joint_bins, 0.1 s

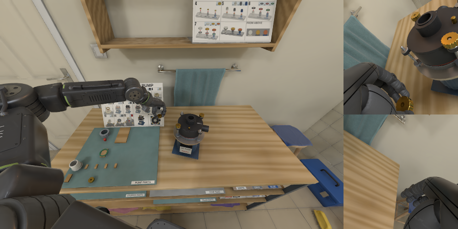R joints 27 105 -4 120 97 -71 29, 419 -384 383, 0 0 -100, 100 0 0, 81, tips 13 -10 103, 18 89 104, 3 90 105, -11 90 102, -24 88 86. L joints 107 63 -111 111 86 -46 16, 522 218 221, -1 1 -100, -82 57 1, 17, tips 13 -25 104, 20 -54 105, 5 -56 105, -8 -36 47, -18 -35 42. Torso joints 719. Base. Head 18 42. Camera 132 26 616, 71 23 -67, 31 -95 0

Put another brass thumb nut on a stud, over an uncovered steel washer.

128 128 128 128 128 128 128 255 128 128 128 128 128 128 128 128 128 128 128 128 128 128 128 131 115 130 130 120 120 152 7 128 128 128 128 128 128 128 128 128 128 128 128 128 128 128 128 128 128 128 128 128
